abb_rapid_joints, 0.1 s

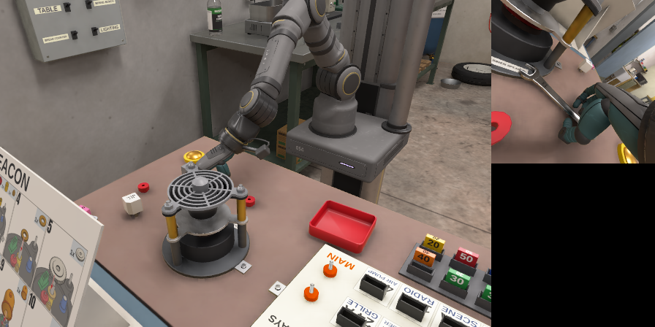R joints 20 30 29 100 -71 38 92, 584 -25 -1, 8 0 -100, 81 -59 6, 14, tips 15 21 91, 14 58 91, 5 36 62. Torso joints 464. Base. Camera 1027 454 470, -65 -55 -52, -64 77 -2
MoveAbsJ [19.9,30.4,28.8,100.2,-71.3,37.6,92.1], vmax, fine, tool0;
g_MoveTo 14.1;
Set_thumb [14.6,20.6,90.6];
Set_index [14.3,58.1,91.4];
Set_middle [5.4,36.4,62.0];
Set_torso [464.3];
Set_base [0.0,0.0,0.0];

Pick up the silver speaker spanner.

MoveAbsJ [19.7,30.0,28.3,100.9,-72.2,37.3,93.0], vmax, fine, tool0;
g_MoveTo 14.8;
Set_thumb [14.6,20.3,90.6];
Set_index [14.3,58.2,91.3];
Set_middle [5.5,36.4,62.1];
Set_base [-0.1,0.1,0.0];
